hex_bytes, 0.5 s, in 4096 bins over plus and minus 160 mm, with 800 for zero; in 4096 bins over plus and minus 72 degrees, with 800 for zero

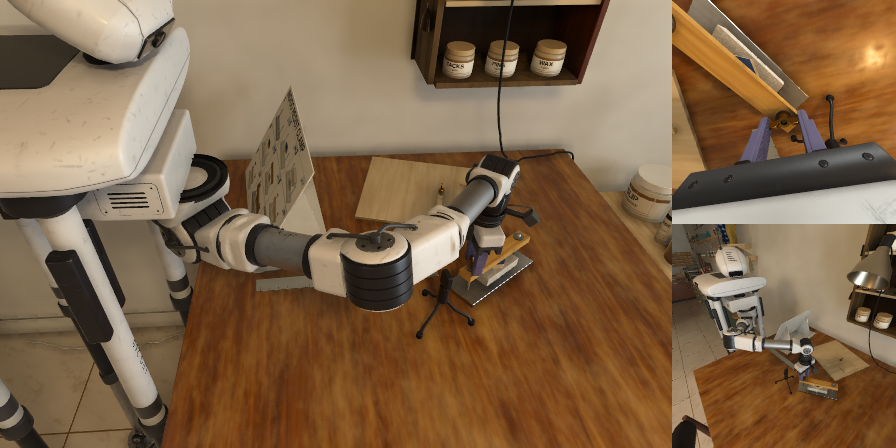R 296 723 732, 0 100 0, 7 0 -100, 38. Base. Camera 1616, 0 65 76, 100 0 0

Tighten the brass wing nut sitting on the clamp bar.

8008008007FF7FCBC9FFF800800800
